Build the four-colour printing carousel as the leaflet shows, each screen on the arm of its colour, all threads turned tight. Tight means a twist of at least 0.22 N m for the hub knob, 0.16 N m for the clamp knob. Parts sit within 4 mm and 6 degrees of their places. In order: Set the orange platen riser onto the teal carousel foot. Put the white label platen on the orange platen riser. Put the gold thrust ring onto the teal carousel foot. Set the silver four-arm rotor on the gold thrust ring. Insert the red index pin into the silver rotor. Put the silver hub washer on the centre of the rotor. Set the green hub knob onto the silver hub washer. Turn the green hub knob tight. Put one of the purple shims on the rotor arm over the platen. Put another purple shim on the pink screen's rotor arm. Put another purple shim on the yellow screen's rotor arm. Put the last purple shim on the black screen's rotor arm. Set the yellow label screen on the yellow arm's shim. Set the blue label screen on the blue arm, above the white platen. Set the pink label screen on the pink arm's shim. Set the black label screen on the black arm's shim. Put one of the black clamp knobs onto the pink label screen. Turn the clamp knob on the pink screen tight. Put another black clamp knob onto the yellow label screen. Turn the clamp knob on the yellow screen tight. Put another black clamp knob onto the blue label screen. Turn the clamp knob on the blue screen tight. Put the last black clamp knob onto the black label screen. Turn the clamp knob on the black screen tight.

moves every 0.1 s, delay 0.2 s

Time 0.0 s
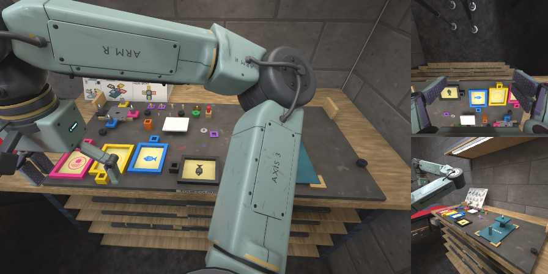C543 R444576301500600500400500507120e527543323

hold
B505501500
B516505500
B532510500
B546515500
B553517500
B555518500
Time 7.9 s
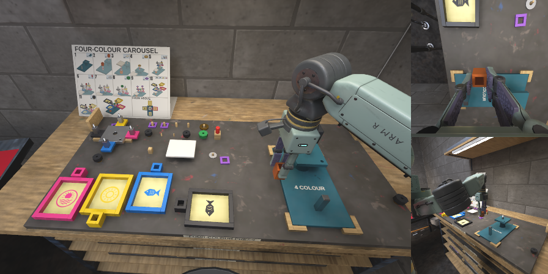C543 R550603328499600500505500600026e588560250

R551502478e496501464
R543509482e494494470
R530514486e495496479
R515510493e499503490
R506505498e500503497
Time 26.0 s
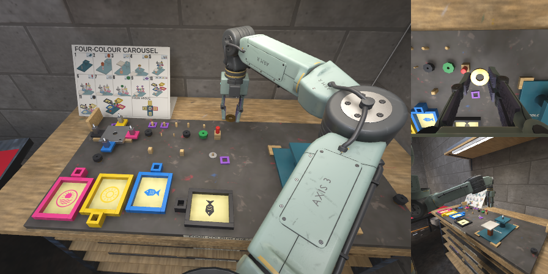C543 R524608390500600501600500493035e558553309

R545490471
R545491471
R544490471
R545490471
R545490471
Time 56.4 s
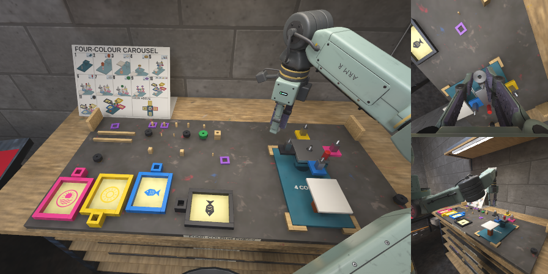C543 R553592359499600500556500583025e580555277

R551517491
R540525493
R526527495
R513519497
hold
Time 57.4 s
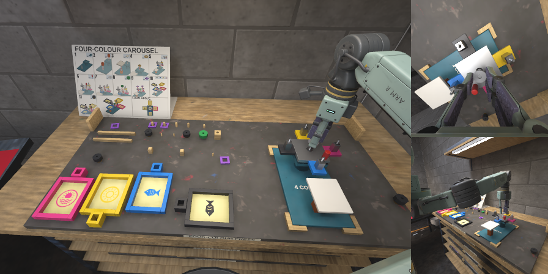C543 R579602354500600500556500583025e585559266

R499511500
R499511500
R500510500
R500507500
hold
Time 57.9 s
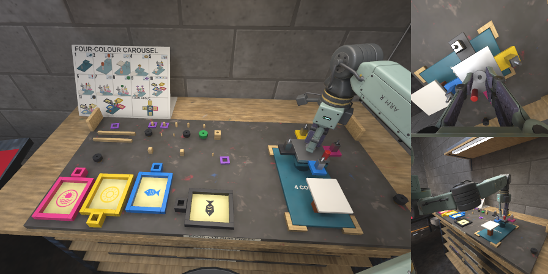C543 R579608354500600500556500583025e586561265

R500500500
hold
R500500500500500500511
R500500500
hold
hold
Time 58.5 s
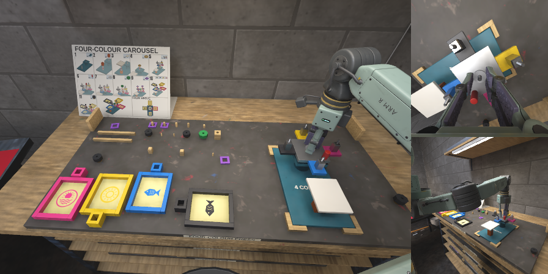C543 R579609354500600500556500583027e586562265

R500498500
R500491500
R498482501
R488470506500499500500
R477464511500498500503
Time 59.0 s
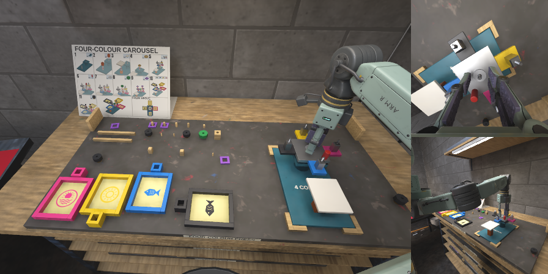C543 R579607354500600500556500583036e586561265

R464466517500498500500
R457477519500498500500
R451491523500497500500
R450504523500497500500
R448515524500497500500
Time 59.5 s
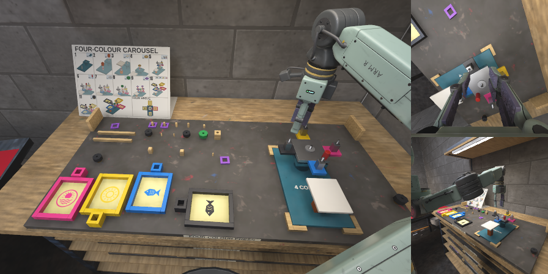C543 R563592361500600500553500585039e581553274

R448519524500497500503
R450520524500498500500
R451520523500498500505
R450520523501498500500
R449521524501497500500
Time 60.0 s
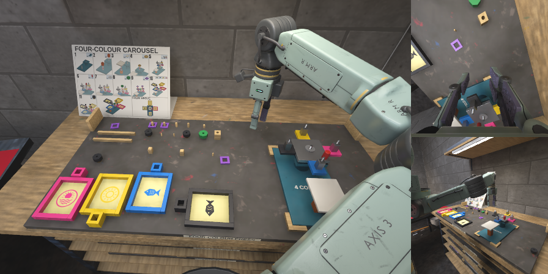C543 R537600374500600499549500587043e573554291

R450521524
R449522523500497501503
R452523522
R453526522501497500500
R463529517501498500500
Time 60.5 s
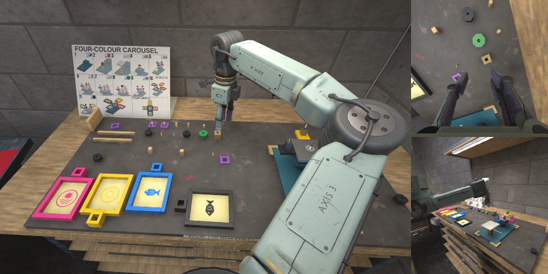C543 R511611386500600499545501589047e561558308

R477528511
R489519506501499501500
hold
R500500500
R500499499500500500500
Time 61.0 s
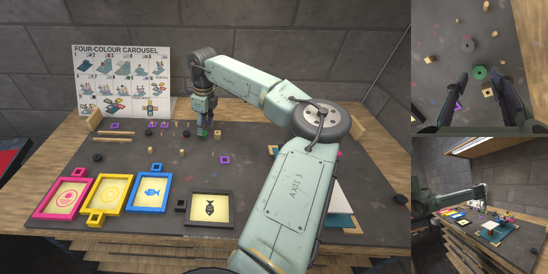C543 R497623392500600500543500591047e550565319

R500501500
R500509500500501500500
R500516500
R499517500
R499512500
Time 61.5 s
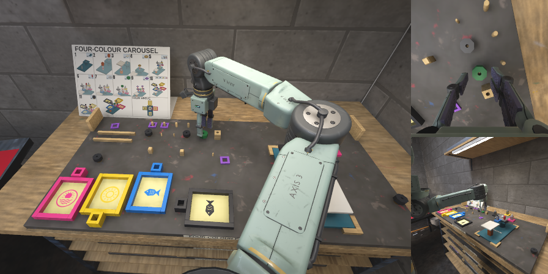C543 R497625392500600500543500590047e550565319

R500506500
hold
hold
R500500500500500500460
R500500500500500500460
R500500500500500500460
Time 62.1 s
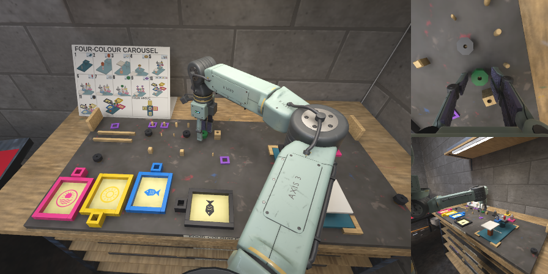C543 R497629392500600500543500590047e551568319

R500500500500500500460
R500500500500500500465
hold
hold
hold
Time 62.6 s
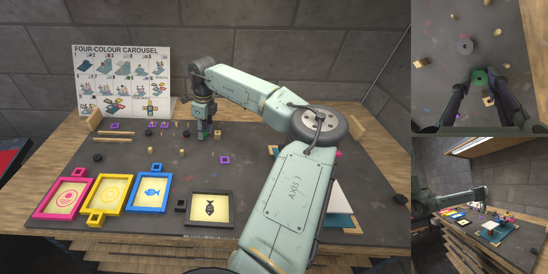C543 R497629392500600500543500590033e551568319

hold
hold
R502489499
R506477498500497500500
R517466493500489500500
R529463487500481500500
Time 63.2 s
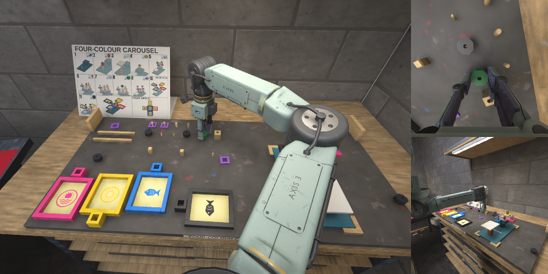C543 R497628392500600500543500590032e551567319

R539466482499476500500
R544472479499475500500
R547475478499474500500
R548476478500474500500
R549475478499474500500
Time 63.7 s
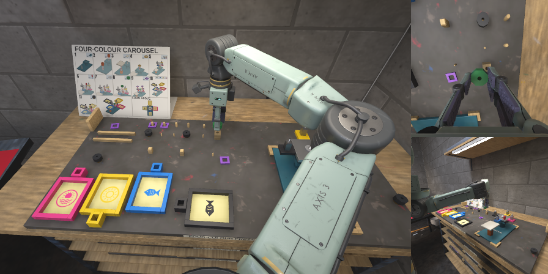C543 R512611385500600500512500599032e561560309

R549476477499474499500
R547476478499475499500
R546476479500475500500
R549475478500474500500e515490469
R549478478499474500500e512486467
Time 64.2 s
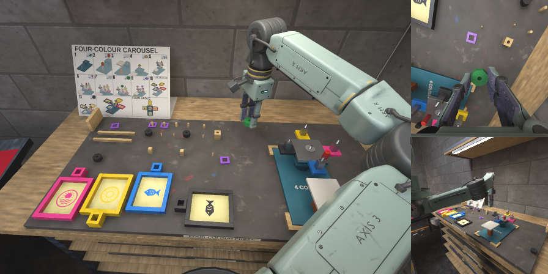C543 R537599374500600500467500594032e573557293

R549483477499474499500e511490470
R551492477500474499500e513501471
R550505477500474500500e513503470
R548516478500475500500e511502471
R537525483500479500500e510508476
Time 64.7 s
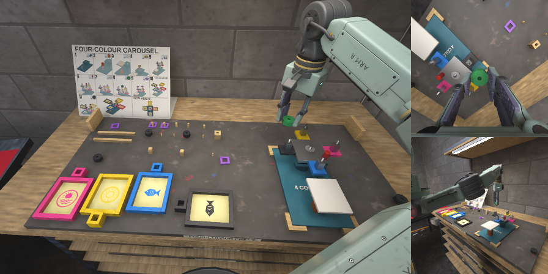C543 R562590362500600500429500570032e580554277

R525527488500484499500
R512519494500491499500
R505507498
R500500500500499500500
hold
